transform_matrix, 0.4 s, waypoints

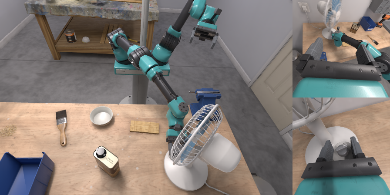R 917 133 58, 96 -6 -27, -6 -100 0, 50. L 514 249 404, 89 -36 -28, -37 -93 3, 94. Camera 1196 -82 767, -66 9 -75, 4 100 8
right matrix: 0.273 -0.064 0.960 0.917 -0.020 -0.998 -0.061 0.133 0.962 -0.003 -0.274 0.058; gripper: 0.050
left matrix: 0.273 -0.366 0.890 0.514 -0.081 -0.930 -0.358 0.249 0.959 0.026 -0.284 0.404; gripper: 0.094

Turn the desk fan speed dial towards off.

right gripper: 0.024
left matrix: 0.273 -0.366 0.890 0.513 -0.081 -0.930 -0.358 0.249 0.959 0.026 -0.284 0.404
